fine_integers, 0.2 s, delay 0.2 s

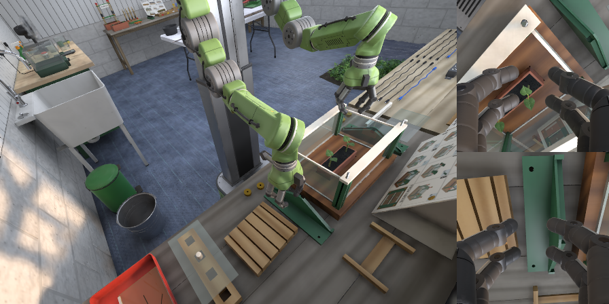R 509 -270 104, 0 6 -100, 0 100 6, 31, tips 18 -23 146, 18 23 147, -18 23 147, -18 -23 146. L 472 107 205, -1 0 -100, 72 70 0, 31, tips 18 24 147, 18 -23 146, -18 -24 147, -18 23 147. Base. Camera 751 -569 661, -64 36 -68, 61 77 -17
50850,-27049,10431,-34,-31368,-1007,3060,1842,-2338,14645,1842,2322,14666,-1842,2296,14658,-1842,-2270,14650,47206,10743,20496,-12220,-28847,22,3102,1826,2370,14679,1842,-2332,14624,-1842,-2384,14654,-1842,2315,14651,0,0,0

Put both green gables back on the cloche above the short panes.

53218,-22668,9799,-95,-31375,-48,3236,1842,-2391,14672,1842,2445,14700,-1842,2420,14692,-1842,-2404,14686,51926,20249,18173,-2202,-31343,-27,3167,1826,2396,14686,1842,-2376,14634,-1842,-2434,14658,-1842,2355,14661,-2,9,3
